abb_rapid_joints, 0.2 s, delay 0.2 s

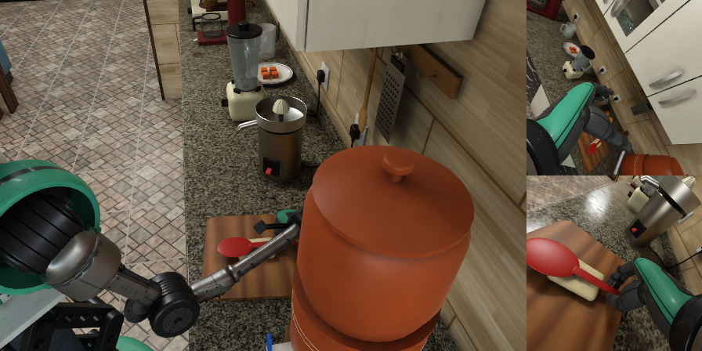R joints 20 17 20 79 47 -88 -61, 494 -346 44, -2 10 -100, 73 69 5, 13, tips 15 33 124, 24 60 125, 6 61 125, -10 43 56, -22 42 51. L joints 84 55 -24 116 -91 78 -64, 407 120 668, 19 -96 -19, -93 -24 28, 96, tips 15 12 123, 21 -106 124, 4 -106 125, -13 -107 122, -28 -104 102. Torso joints 368. Camera -108 -713 881, 62 44 -65, 58 -82 -1
T_ROB_R: MoveAbsJ [20.1,17.3,19.8,78.8,47.1,-88.1,-60.9], vmax, fine, tool0;
T_ROB_R: g_MoveTo 12.7;
T_ROB_R: Set_thumb [14.8,32.7,124.0];
T_ROB_R: Set_index [23.9,60.4,125.4];
T_ROB_R: Set_middle [5.7,60.6,125.1];
T_ROB_R: Set_ring [-10.0,43.1,56.3];
T_ROB_R: Set_little [-21.8,41.5,50.6];
T_ROB_L: MoveAbsJ [83.8,54.9,-24.1,116.3,-90.9,77.7,-63.7], vmax, fine, tool0;
T_ROB_L: g_MoveTo 96.0;
T_ROB_L: Set_thumb [15.1,12.0,123.1];
T_ROB_L: Set_index [21.1,-105.6,124.2];
T_ROB_L: Set_middle [4.0,-106.2,125.3];
T_ROB_L: Set_ring [-12.6,-106.9,121.5];
T_ROB_L: Set_little [-28.1,-104.4,102.2];
Set_torso [368.1];

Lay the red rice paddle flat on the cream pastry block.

T_ROB_R: g_MoveTo 19.6;
T_ROB_R: Set_thumb [14.7,29.2,124.0];
T_ROB_R: Set_index [23.9,65.3,125.3];
T_ROB_R: Set_middle [5.7,65.5,125.1];
T_ROB_R: Set_ring [-10.1,43.3,56.2];
T_ROB_R: Set_little [-21.1,40.7,51.0];
